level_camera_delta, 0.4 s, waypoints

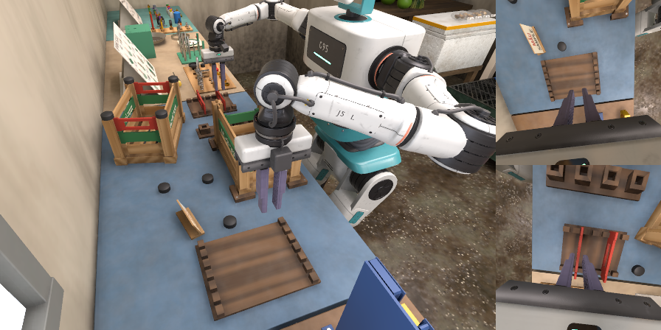R -130 578 1250, 0 100 0, -95 0 -33, 20. L 42 452 424, 0 100 -1, 94 0 33, 20. Base. Camera 667, 0 64 77, 100 1 0

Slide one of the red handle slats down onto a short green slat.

R500560499501499499500 L500500500 B500500500
